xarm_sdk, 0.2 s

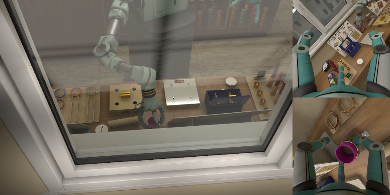R 701 -357 98, 48 -6 -88, -87 11 -48, 68, tips 0 -41 146, 37 21 147, -37 22 147. L 434 275 350, 60 -79 -7, -79 -59 -15, 142, tips 0 82 147, 71 -41 147, -71 -41 147. Base. Camera 1416 -694 1294, -57 24 -78, 41 91 -2
right.set_servo_cartesian([700.7, -357.4, 97.7, -151.1, -0.1, -97.0])
right.set_gripper_position(409)
right.move_thumb(0.0, -41.2, 146.3)
right.move_index(36.7, 21.1, 146.6)
right.move_middle(-37.3, 21.6, 147.0)
left.set_servo_cartesian([434.2, 274.6, 349.9, -115.2, -80.3, -117.8])
left.set_gripper_position(850)
left.move_thumb(0.0, 82.0, 146.6)
left.move_index(71.1, -41.1, 146.5)
left.move_middle(-71.1, -41.0, 146.5)
base.move(0.0, 0.0, 0.0)

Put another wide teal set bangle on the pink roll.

right.set_servo_cartesian([701.1, -357.6, 87.3, -151.0, -0.1, -97.0])
right.set_gripper_position(320)
right.move_thumb(0.0, -41.9, 146.1)
right.move_index(26.6, 19.1, 144.6)
right.move_middle(-25.4, 19.6, 145.0)
left.set_servo_cartesian([434.1, 274.6, 350.0, -114.8, -80.2, -118.2])
base.move(-0.1, 0.1, 0.0)
